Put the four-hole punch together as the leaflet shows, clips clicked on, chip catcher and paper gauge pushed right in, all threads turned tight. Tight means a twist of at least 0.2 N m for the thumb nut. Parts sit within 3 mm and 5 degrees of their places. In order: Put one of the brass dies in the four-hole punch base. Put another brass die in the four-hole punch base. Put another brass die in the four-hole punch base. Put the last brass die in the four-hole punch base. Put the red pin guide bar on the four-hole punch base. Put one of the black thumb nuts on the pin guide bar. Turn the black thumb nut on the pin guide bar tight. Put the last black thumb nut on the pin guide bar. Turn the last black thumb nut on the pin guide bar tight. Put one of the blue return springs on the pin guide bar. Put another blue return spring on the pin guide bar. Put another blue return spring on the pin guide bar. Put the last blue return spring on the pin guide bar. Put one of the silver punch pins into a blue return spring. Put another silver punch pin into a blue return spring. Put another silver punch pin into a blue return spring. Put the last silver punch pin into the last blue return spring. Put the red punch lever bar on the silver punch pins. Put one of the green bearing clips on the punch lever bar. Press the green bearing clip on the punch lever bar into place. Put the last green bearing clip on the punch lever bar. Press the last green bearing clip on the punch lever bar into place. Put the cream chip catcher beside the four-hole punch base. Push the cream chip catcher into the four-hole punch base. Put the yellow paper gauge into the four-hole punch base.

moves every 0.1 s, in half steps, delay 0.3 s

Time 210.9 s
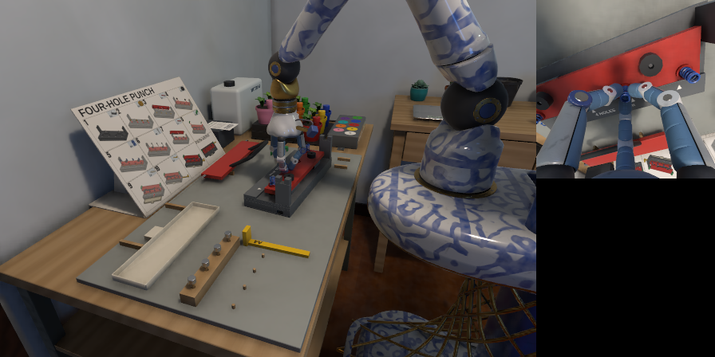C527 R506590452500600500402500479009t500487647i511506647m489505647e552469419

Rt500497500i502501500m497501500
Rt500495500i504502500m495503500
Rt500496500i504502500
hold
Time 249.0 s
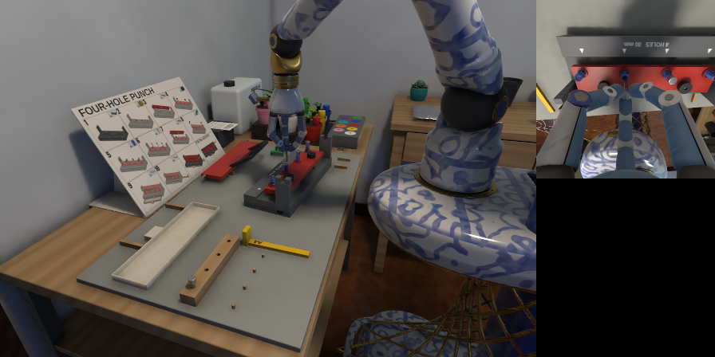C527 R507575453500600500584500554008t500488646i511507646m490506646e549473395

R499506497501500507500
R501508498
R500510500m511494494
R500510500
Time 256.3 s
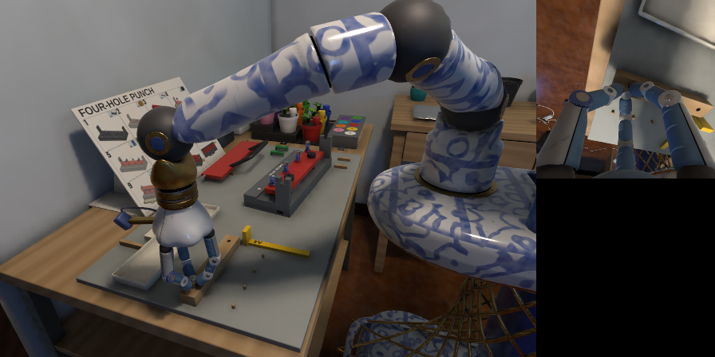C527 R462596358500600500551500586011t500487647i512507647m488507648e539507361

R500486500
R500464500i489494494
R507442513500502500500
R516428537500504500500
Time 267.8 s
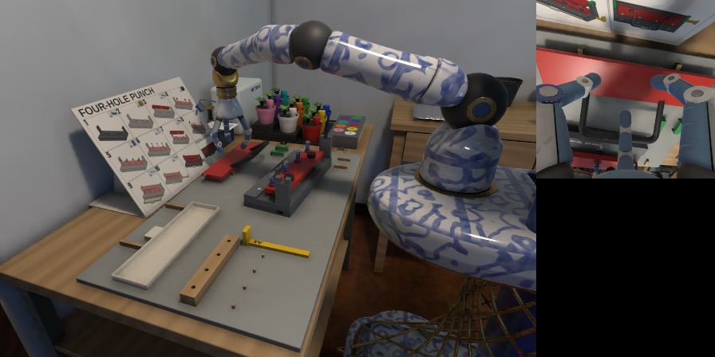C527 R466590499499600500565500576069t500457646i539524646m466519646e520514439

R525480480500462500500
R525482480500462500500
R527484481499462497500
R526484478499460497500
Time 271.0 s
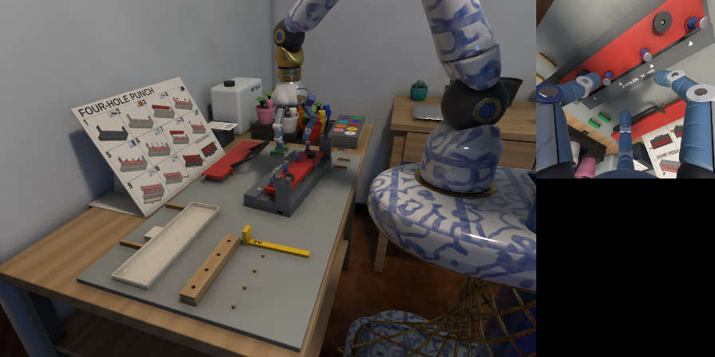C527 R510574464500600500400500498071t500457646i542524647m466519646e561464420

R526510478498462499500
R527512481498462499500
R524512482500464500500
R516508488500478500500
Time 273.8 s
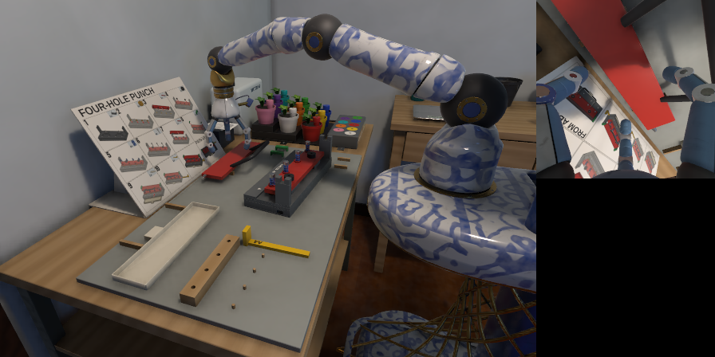C527 R464591501501600500514499401103t500440646i552530647m449530646e529512455

R498532503
R499540502
R500536500
R500530500
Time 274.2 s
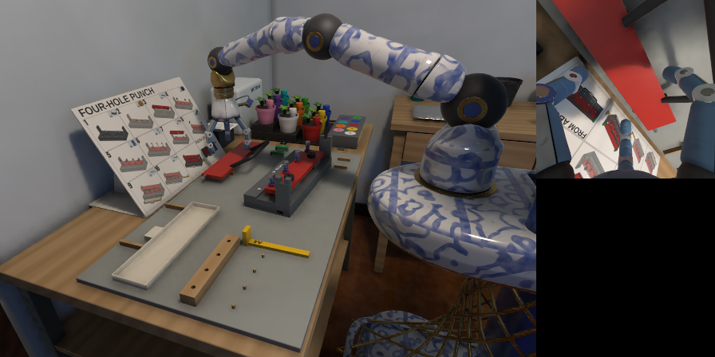C527 R464592502500600500514500401103t500440646i552530647m449530646e528513455

R500522500e495508493
R502512501
R500504500502500501500
hold
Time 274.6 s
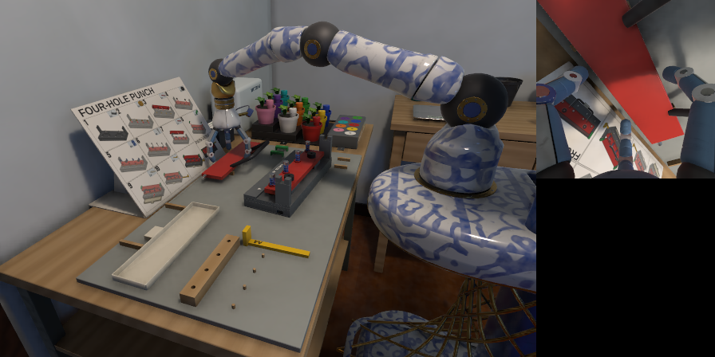C527 R464600502500600500514500401103t500440646i552530647m449530646e527516456

hold
Rt500511500i491495500m509495500
Ri482489500
Ri482490500
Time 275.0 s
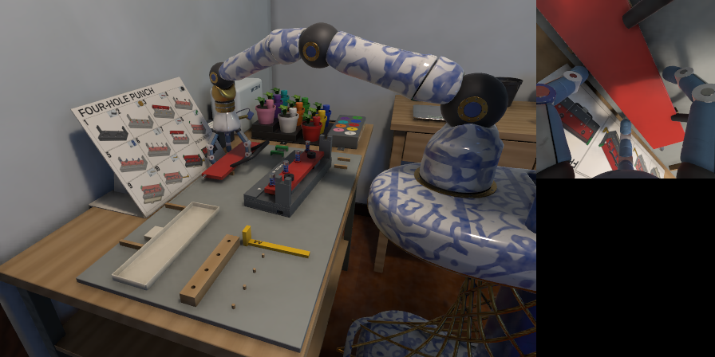C527 R464601502500600501513501401103t500440646i552530647m449530646e527516455

Rt500505500i481489498m505497500
Rt500507500i481489498m508497500
Rm512497500
Rm516497500
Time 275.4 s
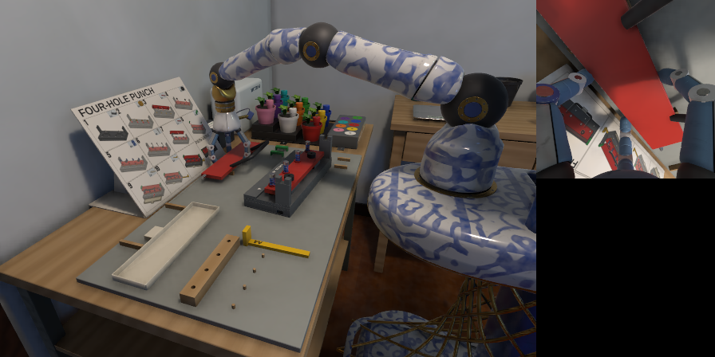C527 R464601502500600501514501401089t500447647i546527647m454525646e527516455

Rt500508499m518498499
Rm520500498
Rm521502497
hold
hold
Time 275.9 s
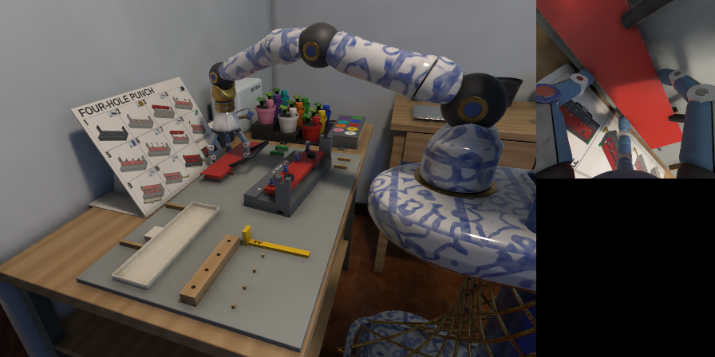C527 R464601502500600501513501401086t500449647i546526648m457522647e527516455

R502496501
R502494501
R500488500
R500484500
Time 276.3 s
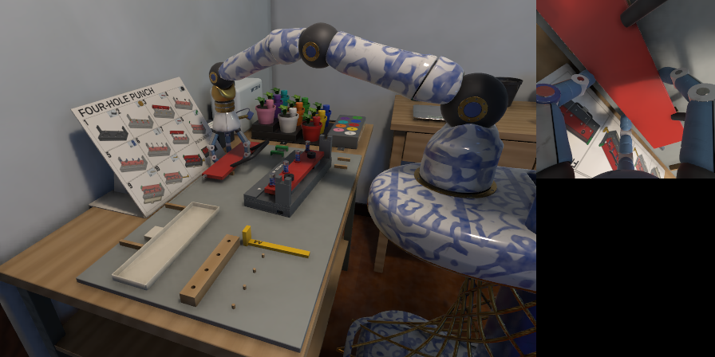C527 R464601502500600501513501401086t500450646i548526648m459524647e527517455

R501478498
R501478498
R501480498
hold
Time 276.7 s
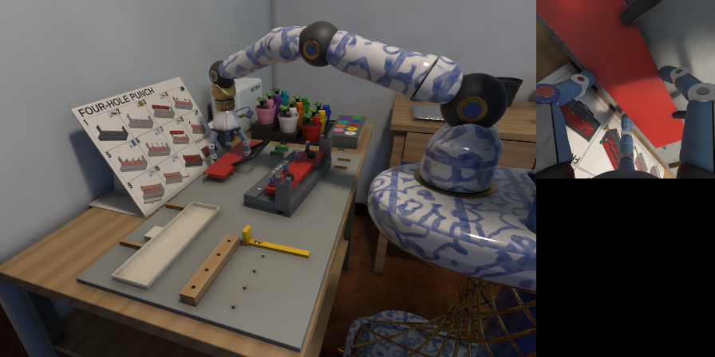C527 R464599502500600501513501401085t500450646i549526648m461525647e527515454

R500492500498500499500
hold
hold
R504478498501502498500
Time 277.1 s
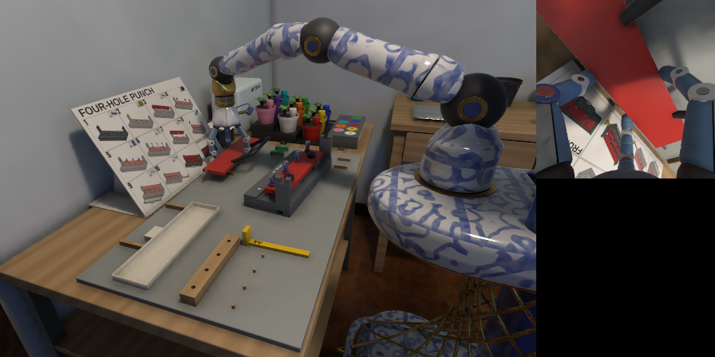C527 R464597502499600501513501401085t500450646i549526648m461525647e527514454

R507458495501510498500
R518446485500528500500
R529448477498544499500
R535454474498554499500
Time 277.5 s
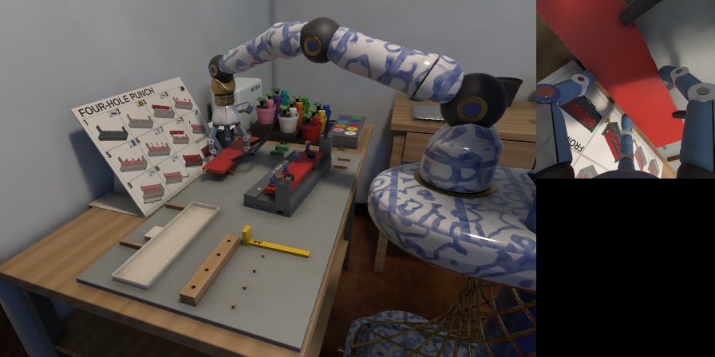C527 R464595502500600501512501401085t500450646i549526648m461525647e528514454

R536462472498556499500
R536466472499556497500
R535468471499556497500
R534472473498554499500
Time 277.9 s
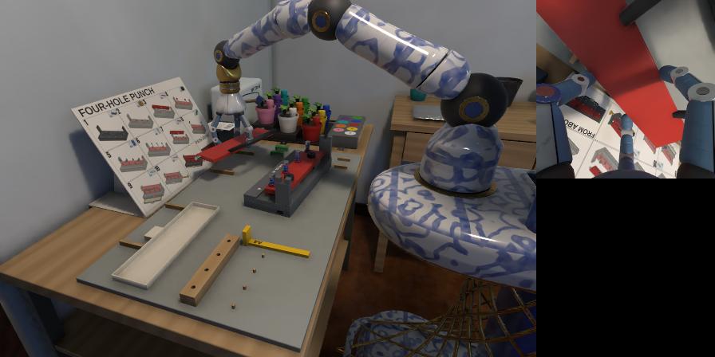C527 R469586497499600500480500402085t500450646i549526648m461525647e531501449

R534474473498554499500
R535474474498556499500
R536474472498556499500e516466463
R535476471498554499500
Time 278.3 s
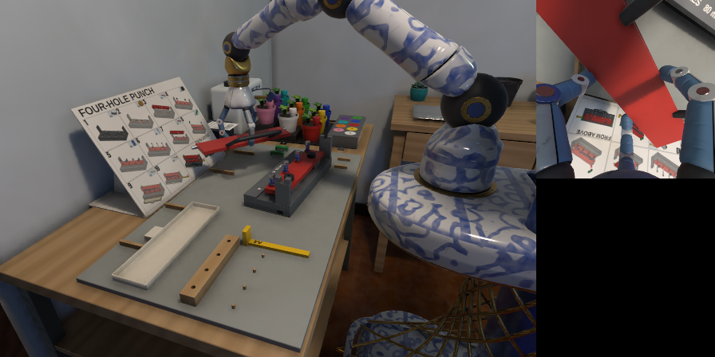C527 R477581492499600501442500418085t500450646i549526648m461525647e535490442

R535478471498556499500
R534480473498556499500
R535480474498556499500
R535482474498554499500
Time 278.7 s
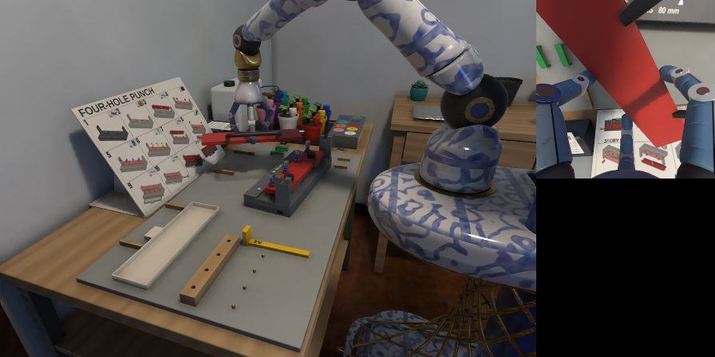C527 R484576486499600501415499448085t500450646i549526648m461525647e539483435

R534482473498556499500
R534484473498556499500
R534484473497554498500
R536486472497556498500
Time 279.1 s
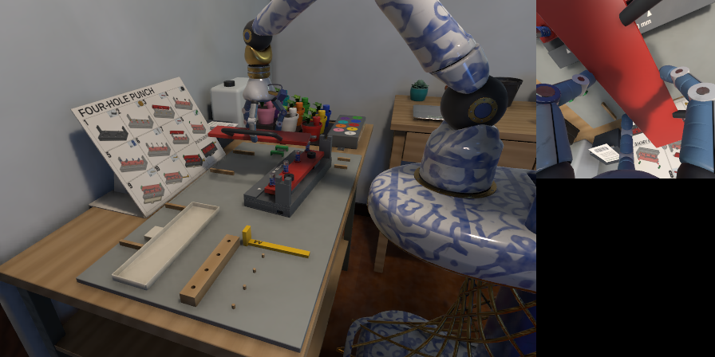C527 R491573480498600501401499486085t500450646i550526648m461525647e543477428

R536488472497556501500e522480469
R534490473499554502500
R534490473498554499500
R534492473498556499500
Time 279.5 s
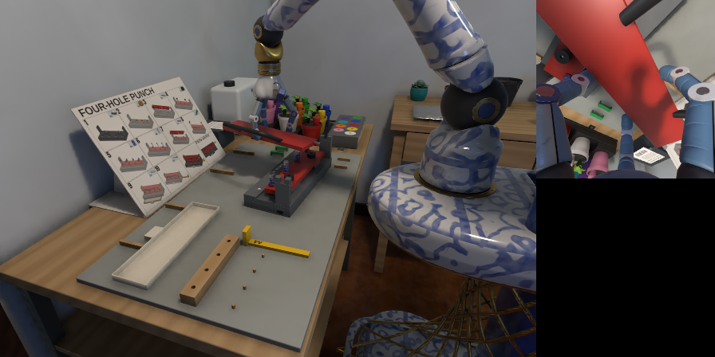C527 R498571474499600500404499527085t500450646i550526648m461525647e548472422

R534494473497556501500
R534496473497556501500
R535498474498556499500
R535502474498556499500
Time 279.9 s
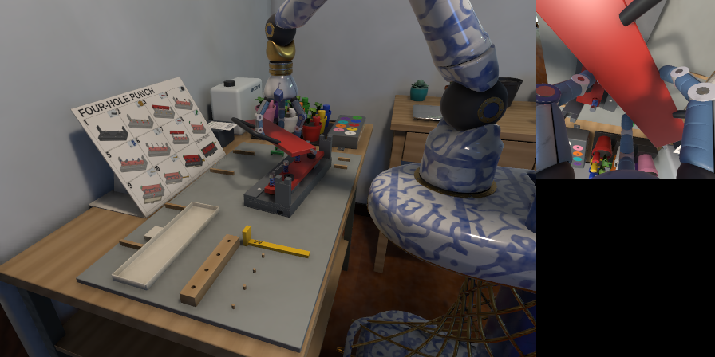C527 R505570468499600500422499563085t500450646i549526648m461525647e553468416

R534504473499556502500
R534508473499554502500
R535512471500554500500e519492479
R534518473498552499500e512496479
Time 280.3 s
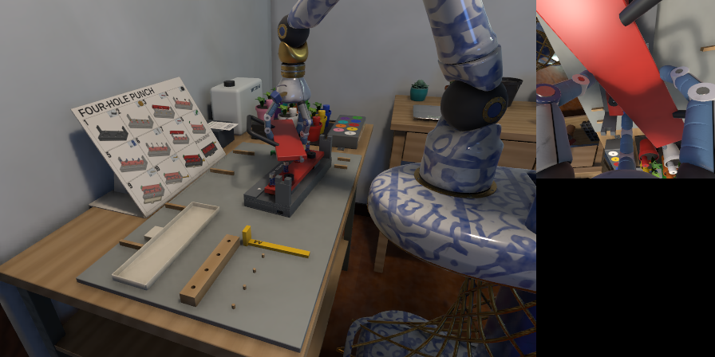C527 R512571463499600499454500589085t500450646i550526648m461525647e558465412

R529520477497546501500
R519512488499528502500
R506502497500510500500
hold
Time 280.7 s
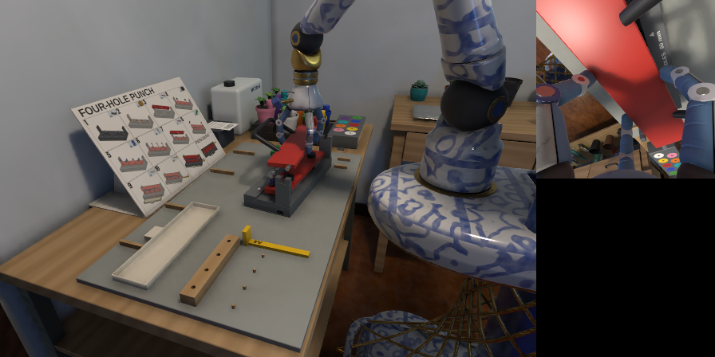C527 R519575457498600499491501600085t500450646i550526648m461525647e562464408

R499496502502500501500
hold
hold
R499500502500500504500
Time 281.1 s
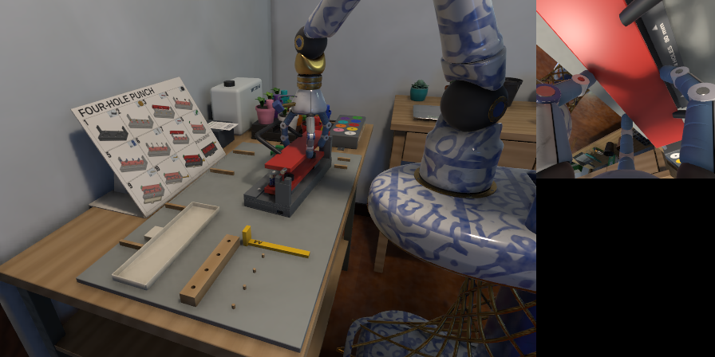C527 R520577456498600499500501600085t500450646i550526648m461525647e562464407

R500502504
R501504503500500504500
R502504501
R502504501
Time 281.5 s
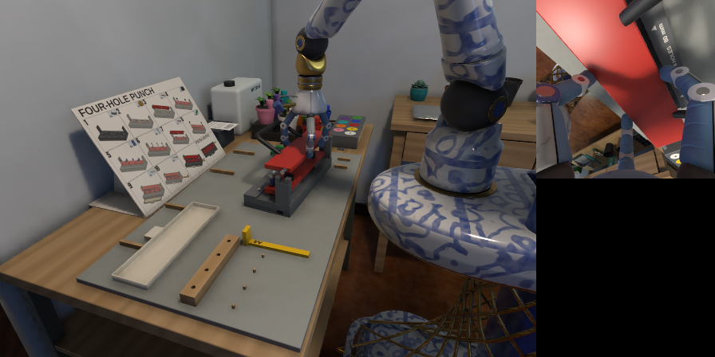C527 R520577456497600499500501600085t500450646i550526648m461525647e562463407

R500504500
R500506500
R500506500
R502508501
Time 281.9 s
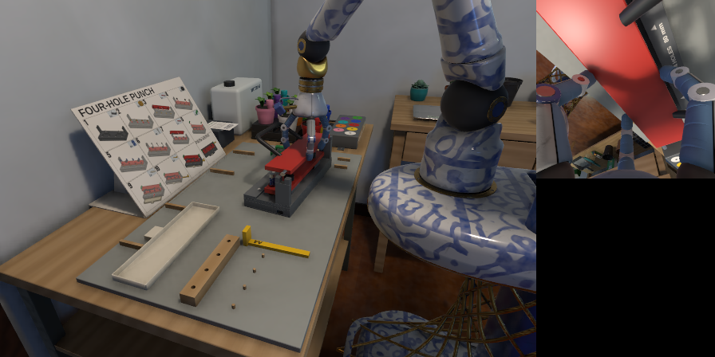C527 R520579457496600499500501600085t500450646i549526648m461525647e562464408

R500510500
R500506500
R500500500
hold
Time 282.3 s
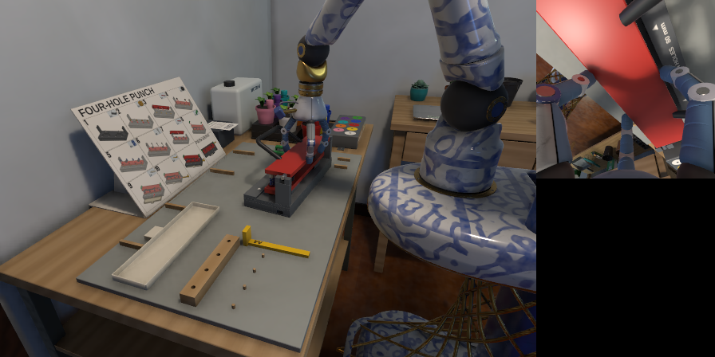C527 R521582457496600499500501600085t500450646i549526648m461525647e560465408

hold
R500500500500500500500t500502500i488495500m498500500
Rt500499500i500500501m500500501
Ri501500500m499501500
Rt500498500i501501500
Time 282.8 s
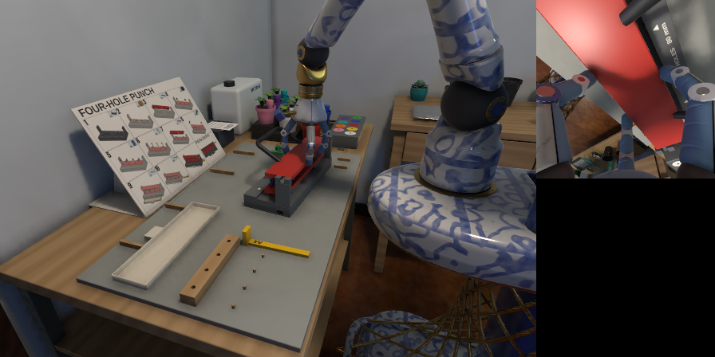C527 R520583457496600499500501600085t500451646i550526648m461525647e558465409

Rt500498500i501501500m499502500
Rt500497500i502501500m498502500
Rt500491500i506505499m489506500
Rm489505499
Rt500495500i503504499m492503500
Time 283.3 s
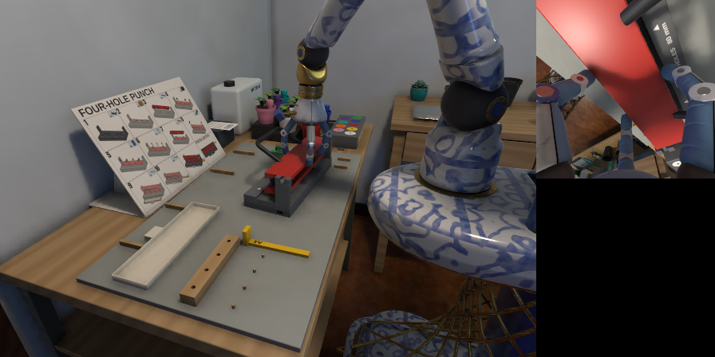C527 R520583457496600499500501600089t500449646i552527648m459525647e559465409

Ri499501499
Ri497500499
Ri497499500
R500488500i497499500
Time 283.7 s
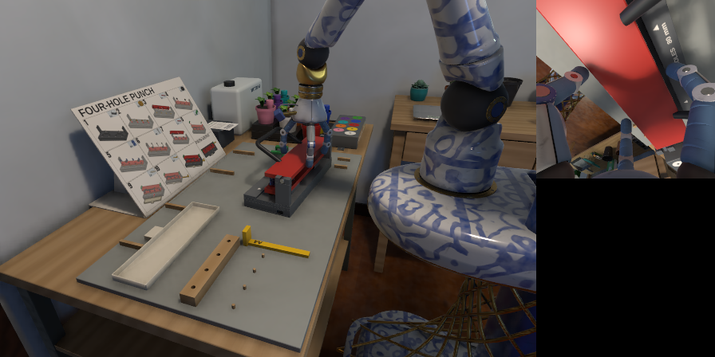C527 R520582457496600499500501600106t500441646i557531647m450530647e559465409

R500470500i497498500
R502466501
Ri498499500
R500496500
hold
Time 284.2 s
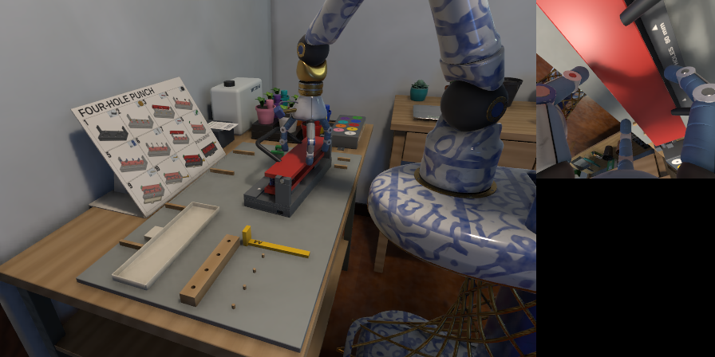C527 R520580457496600499500501600104t500441647i553530647m449530647e561464408

hold
R496476511500502500500t500505500i496498500m504497500
R491454527500506500500t500510500i491495500m508495500
R483442550500510500500t500511500i490494500m509494500
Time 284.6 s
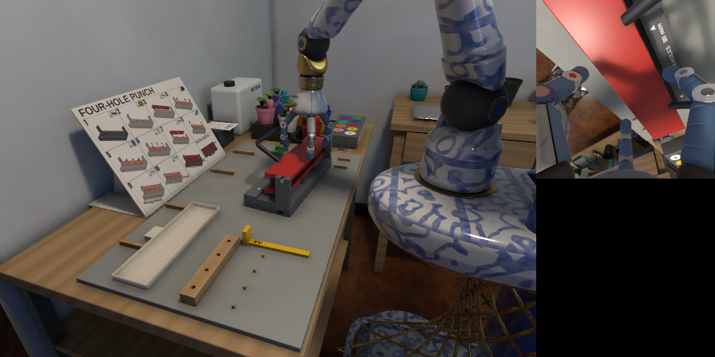C527 R520577457496600499500501600103t500441647i551530647m449530647e563463408

R476444571499512497500t500508500i490494500m509494500
R472450585499514497500t500505500i490494500m510494500
R471462592501516498500t500505500i490494500m510494500
R471472596501518498500t500509500i489494500m511494500
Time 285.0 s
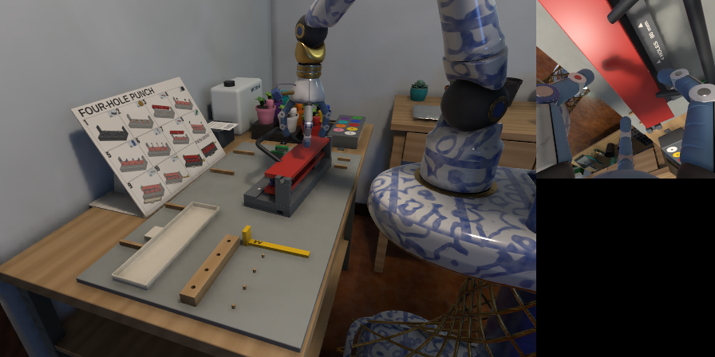C527 R519570462496600499504501600087t500449647i544526647m455526647e564463409

R468484597501518498500t500512500i489494500m511494500e429548545
R470498598501518498500t500512500i489494500m512494500
R470514598501518498500t500512500i493496500m510494500
R471534592501518498500t500512500i495497500m506497500
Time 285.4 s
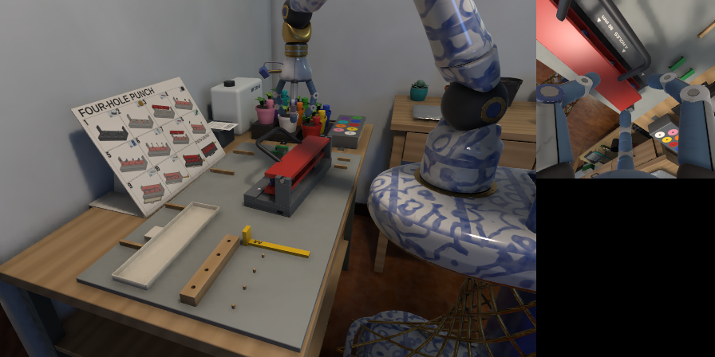C527 R513561481498600499515501599064t500457647i533519647m466519647e552468416

R474552582503516499500t500504499i494497498m506497498
R480572567502512501500t500513495i481489491m518489491
R484586553502510501500t500502500i497498499m503498499
R489592535t500511497i490494495m511493495
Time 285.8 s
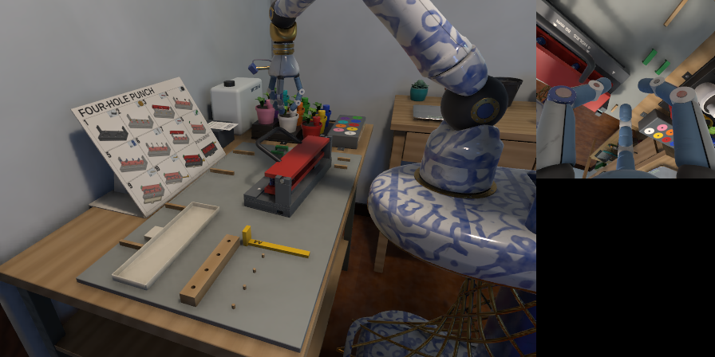C527 R507563501500600499528501596037t500472647i523513647m478513647e539481429

R492594523503504502500t500496502i509505504m491505504
R497580510t500496502e479538513
R500562504
R500534500t500498501
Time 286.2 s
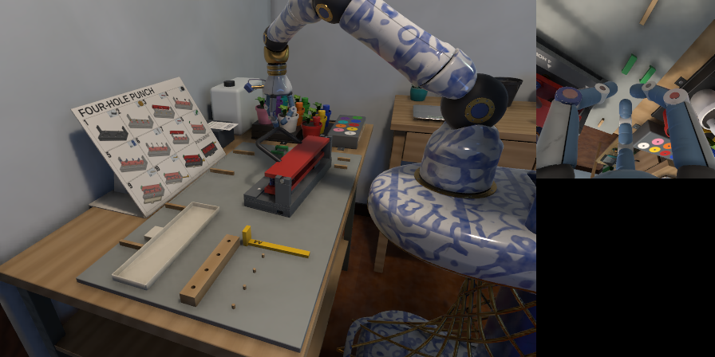C527 R504583513501600499535501594014t500482644i512507643m489506643e531496442

hold
hold
hold
R500516500
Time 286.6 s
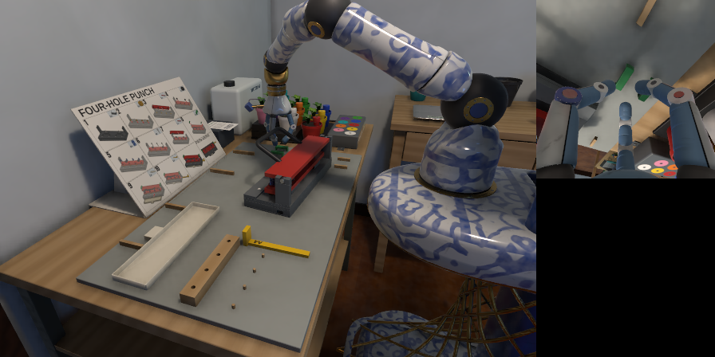C527 R503594515500600500536500593030t500477647i520512646m480511646e529500444

R499534502
R499538502
R500530500
R501522498
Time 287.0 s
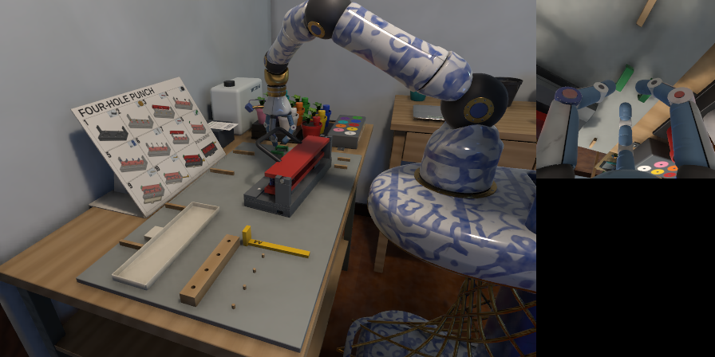C527 R503595515500600500536500593031t500477647i520512646m480511646e528501444

R500518500
hold
hold
hold
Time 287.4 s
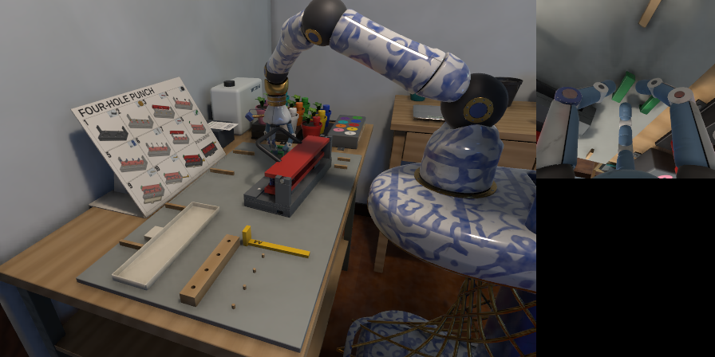C527 R503602515500600500536500593031t500477647i520512646m480511646e527504445

Rt500505500i497498500m504498500
hold
Rt500505500i496498500m504498500
Rt500505500i496498500m504498500
Rt500501500i496498500m504497500
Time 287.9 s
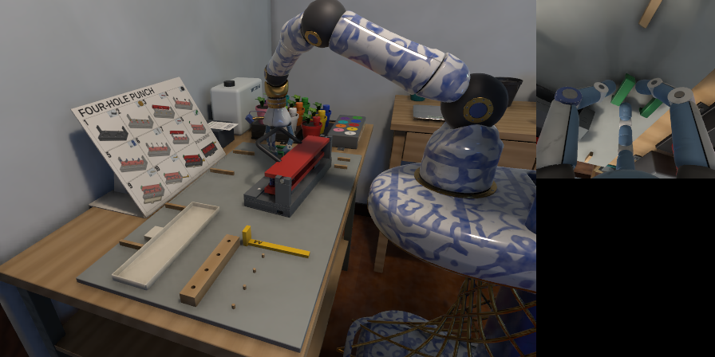C527 R503603515500600500536500593029t500478647i520512646m480511647e527504445

Ri496497500m500499500
Rt500499500i496497500
Ri495497500
Ri495497500
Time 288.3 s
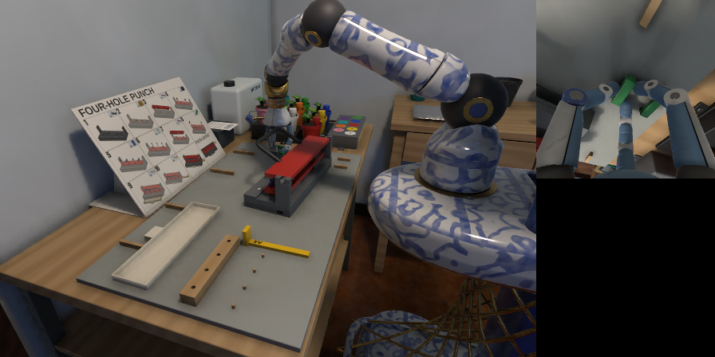C527 R503603515500600500536500593021t500482647i516510647m484510647e527504445

Ri495496499
Rt500504499i497497498m503498499
Rt500507497i495496496m507496497
R500488500
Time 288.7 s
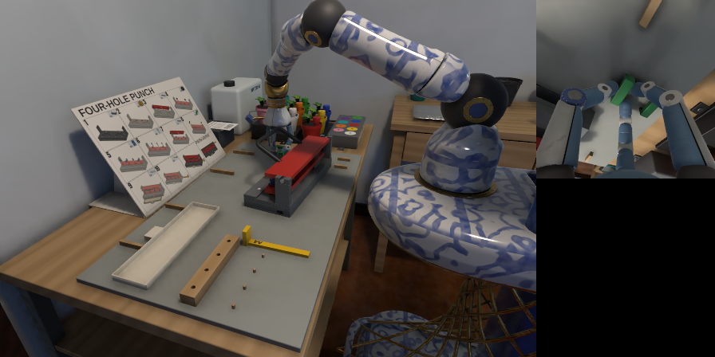C527 R503603515500600500536500593019t500480647i512508648m484509647e527504445

R500464500t500507497i496495497
R500434496t500506498m502497499
R501408489
R501398478499502497500e517452466
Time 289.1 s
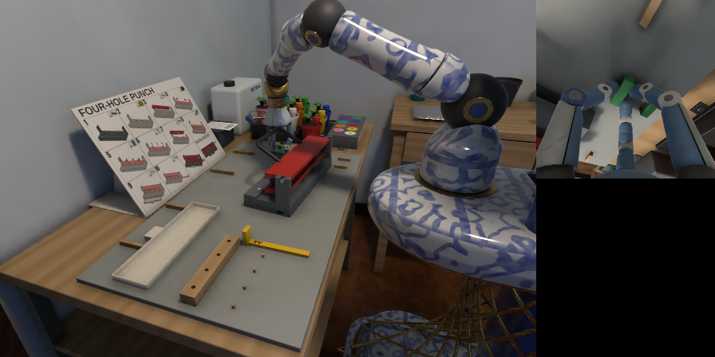C527 R503602515500600500536500593015t500482647i510508646m487508646e527504445

R501396466e516452459
R499404449498502496500e520450449
R502414432498502496500i498494498m501497499e525448440
R503428414497502494500e525450431
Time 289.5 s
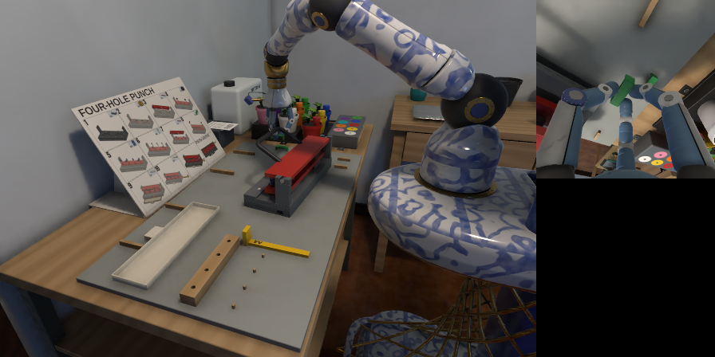C527 R503585512500600500537500593014t500482647i510508646m488508646e531495440

R503446401497504494500i495496497m503497498e528454426
R503464394497504494500e529460424
R504478387495504493500e531466425
R502490386495504493500e530470430
